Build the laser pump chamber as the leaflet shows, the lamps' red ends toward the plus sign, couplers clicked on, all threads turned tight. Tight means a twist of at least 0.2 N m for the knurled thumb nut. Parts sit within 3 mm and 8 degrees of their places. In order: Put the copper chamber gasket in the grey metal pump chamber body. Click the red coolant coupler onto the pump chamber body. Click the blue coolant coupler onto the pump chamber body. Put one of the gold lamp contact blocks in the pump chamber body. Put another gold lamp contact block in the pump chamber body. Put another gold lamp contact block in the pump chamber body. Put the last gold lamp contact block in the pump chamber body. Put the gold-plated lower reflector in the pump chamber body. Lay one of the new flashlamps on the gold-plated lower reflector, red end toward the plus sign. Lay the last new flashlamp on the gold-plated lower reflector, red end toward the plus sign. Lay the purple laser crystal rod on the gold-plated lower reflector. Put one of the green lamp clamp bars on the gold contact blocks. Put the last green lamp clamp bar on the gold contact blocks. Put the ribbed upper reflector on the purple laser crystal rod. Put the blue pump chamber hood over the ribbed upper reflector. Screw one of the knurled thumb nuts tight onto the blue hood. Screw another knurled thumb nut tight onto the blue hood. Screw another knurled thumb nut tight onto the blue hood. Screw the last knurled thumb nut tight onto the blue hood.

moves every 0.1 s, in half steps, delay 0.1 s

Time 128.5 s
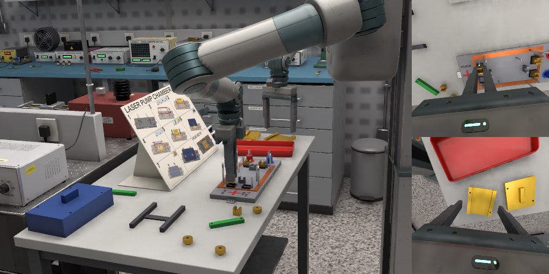C517 R564648739500600500423500564108e613533789 L511649619500600500536500593015e488550543

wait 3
R500498497
R498498496
hold
hold
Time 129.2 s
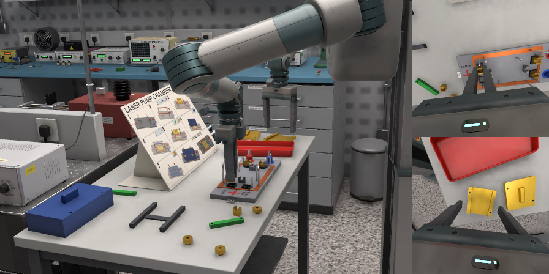C517 R564648739500600500424500564108e612533789 L511649619500600500536500593015e488550543

hold
hold
R503496497 L501502499
L500506497499502499500
L500510497
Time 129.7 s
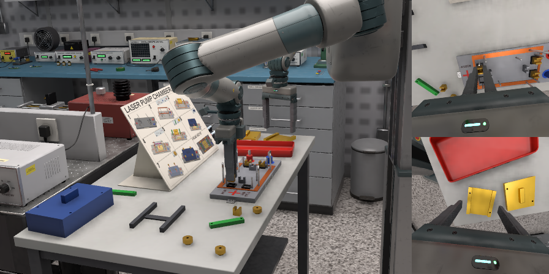C517 R564648738500600500424500564108e612533789 L511649619500600500536500593015e488550543

L500512497
L501512499
L503512497
L503512497
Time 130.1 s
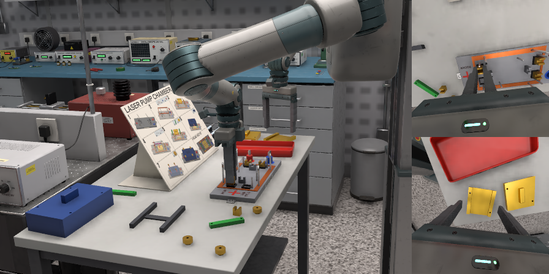C517 R564648738500600500424500564108e612533789 L511651619500600499536500593015e488551544

L503514497
L501514499
L501512499
hold
